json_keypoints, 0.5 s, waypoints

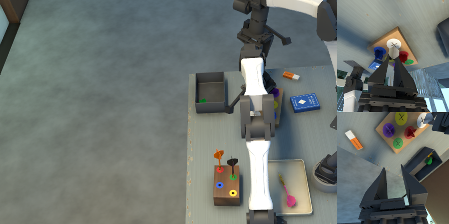R 395 -251 150, 5 20 -98, 6 98 20, 40. L 330 -92 71, -11 -31 -94, 94 -35 0, 17. Camera -246 841 1323, 49 -45 -75, -77 -62 -13
{"right": {"points": [389.2, -275.0, 267.6, 393.6, -280.6, 144.1, 396.9, -221.6, 156.2]}, "left": {"points": [343.2, -54.8, 184.5, 347.0, -98.6, 71.4, 312.4, -85.8, 71.3]}}

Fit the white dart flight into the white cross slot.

{"left": {"points": [341.2, -53.4, 176.3, 345.4, -97.3, 63.3, 311.2, -86.0, 63.4]}}
